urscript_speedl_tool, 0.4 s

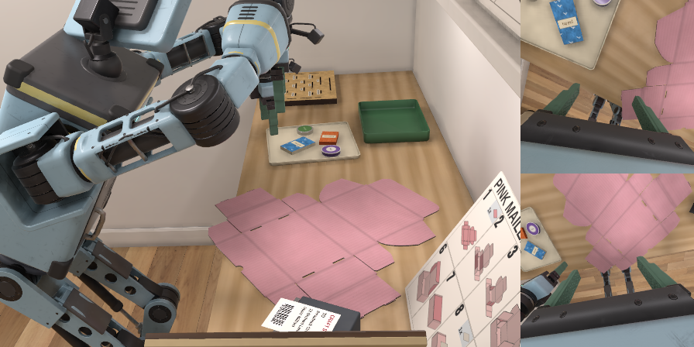R 6 455 1163, 0 100 0, -5 0 -100, 102. L -28 608 1380, 0 100 0, 21 0 -98, 95. Base. Camera 764, -4 48 88, 100 8 0

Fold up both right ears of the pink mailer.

speedl(in_tool([0.065, 0.145, 0.138, -0.01, 0.00, -0.20]), a=5) # right
rq_move(88) # right
speedl(in_tool([-0.034, 0.117, 0.046, -0.02, 0.01, -0.22]), a=5) # left
rq_move(93) # left
set_base([0.000, 0.000, 0.000])
